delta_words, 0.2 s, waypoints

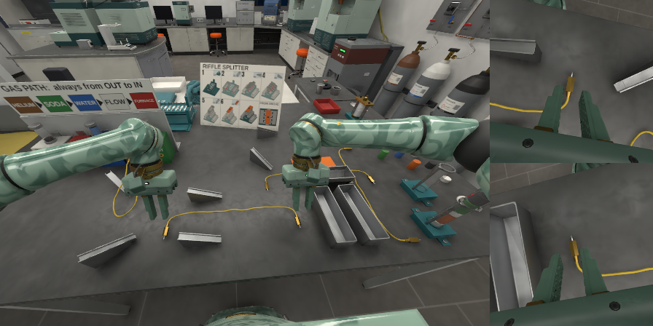R 164 420 242, 5 91 -42, -100 1 -9, 24. L -234 415 212, 2 91 -42, -100 0 -5, 22. Base. Camera 494, 0 71 70, 100 0 0

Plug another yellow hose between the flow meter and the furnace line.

R down 17 near 7 tipaway 0 L left 1 down 22 near 8 tipaway 0 B500499500
